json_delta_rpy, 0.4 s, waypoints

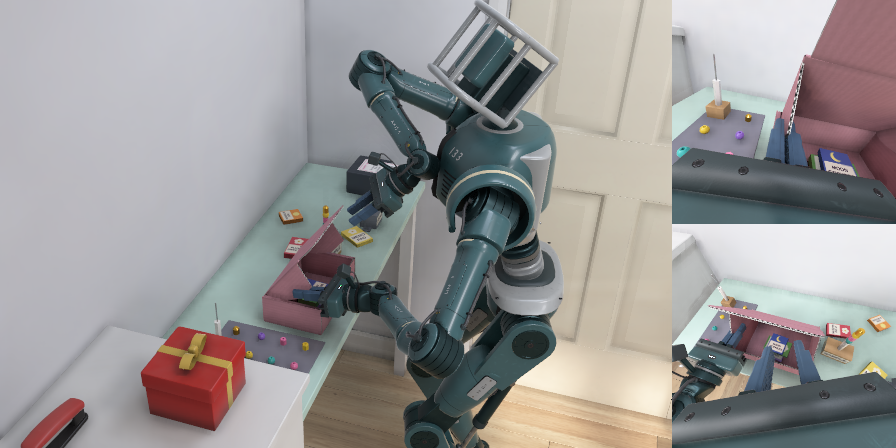R 345 32 244, 75 4 -66, 20 -97 17, 29. L 460 163 103, 96 -25 -16, -25 -97 -1, 2. Base. Camera 203 1651 1222, 10 -85 -53, -99 -11 0

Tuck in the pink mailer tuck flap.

{"right": {"position": {"x": 32.1, "y": 20.7, "z": 41.8}, "rotation": {"roll": -6.7, "pitch": 13.7, "yaw": 21.7}, "grip": 0.65}, "left": {"position": {"x": 1.0, "y": 0.6, "z": -0.7}, "rotation": {"roll": 0.2, "pitch": 0.0, "yaw": 0.4}, "grip": 0.00}, "base": {"forward": 0.1, "left": 0.1, "turn_left": 0.0}}
